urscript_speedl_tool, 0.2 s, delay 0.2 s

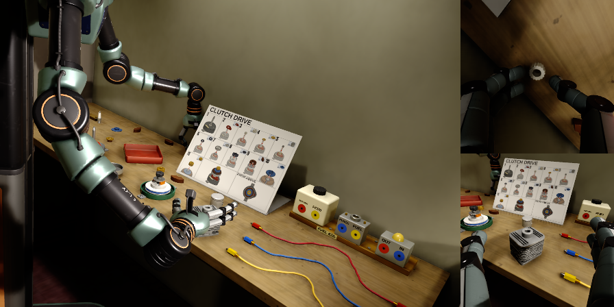R 14 462 888, 26 7 96, 96 -14 -25, 126, tips 0 -75 146, 12 74 147, -12 74 147. L -67 557 1591, 9 99 5, -98 10 -16, 29, tips 0 24 145, 12 -23 146, -12 -23 146. Base. Camera 599, 6 33 94, 99 -17 0

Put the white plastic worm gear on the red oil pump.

speedl(in_tool([0.000, 0.000, 0.000, 0.00, 0.00, 0.00]), a=5) # right
rq_move(0) # right
set_thumb([0.000, 0.000, 0.000]) # right
set_index([0.000, 0.000, 0.000]) # right
set_middle([0.000, 0.000, 0.000]) # right
speedl(in_tool([-0.002, -0.002, 0.015, 0.00, 0.00, 0.00]), a=5) # left
rq_move(193) # left
set_thumb([0.000, 0.000, 0.000]) # left
set_index([0.000, 0.000, 0.000]) # left
set_middle([0.000, 0.000, 0.000]) # left
set_base([0.000, 0.000, 0.00])
